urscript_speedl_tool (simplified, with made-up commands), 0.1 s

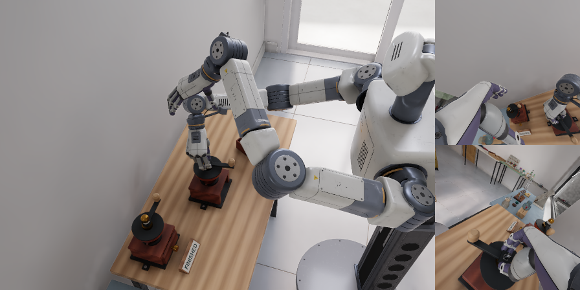R -101 1148 909, 17 98 -4, -13 -2 -99, 21, tips 15 27 124, 24 62 125, 6 62 125, -10 43 56, -22 42 51. L -109 787 829, 0 100 0, 100 0 -7, 96, tips 15 12 123, 21 -106 124, 4 -106 125, -13 -107 122, -28 -104 102. Base. Camera 1333, -4 76 65, 100 6 0

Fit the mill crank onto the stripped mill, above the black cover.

right: speedl(in_tool([0.000, 0.000, 0.000, 0.00, 0.00, 0.00]), a=5)
right: rq_move(239)
right: set_thumb([-0.010, -0.110, 0.040])
right: set_index([0.010, 0.060, 0.020])
right: set_middle([0.000, 0.050, 0.020])
right: set_ring([0.000, 0.000, 0.000])
right: set_little([0.000, 0.000, 0.000])
left: speedl(in_tool([0.000, 0.000, 0.000, 0.00, 0.00, 0.00]), a=5)
left: rq_move(0)
left: set_thumb([0.000, 0.000, 0.000])
left: set_index([0.000, 0.000, 0.000])
left: set_middle([0.000, 0.000, 0.000])
left: set_ring([0.000, 0.000, 0.000])
left: set_little([0.000, 0.000, 0.000])
set_base([0.000, 0.000, 0.00])
